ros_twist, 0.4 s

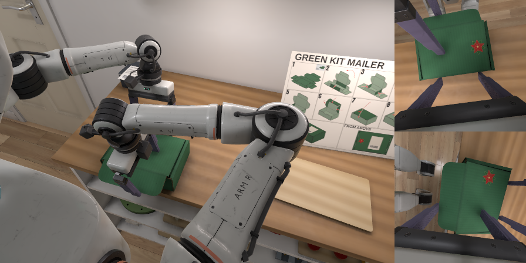R 357 -33 75, 19 0 -98, 98 2 19, 128. L 513 13 72, -23 -4 -97, -2 100 -3, 110. Base. Camera 57 -288 647, 63 21 -75, 31 -95 0

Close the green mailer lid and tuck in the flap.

right_twist: {linear: {x: 0.059, y: 0.001, z: 0.019}, angular: {x: -0.02, y: -0.04, z: 0.01}}
right_gripper: {position: 0.128}
left_twist: {linear: {x: 0.000, y: 0.000, z: 0.000}, angular: {x: 0.00, y: 0.00, z: 0.00}}
left_gripper: {position: 0.110}
cmd_vel: {linear: {x: 0.000, y: 0.000}, angular: {z: 0.000}}
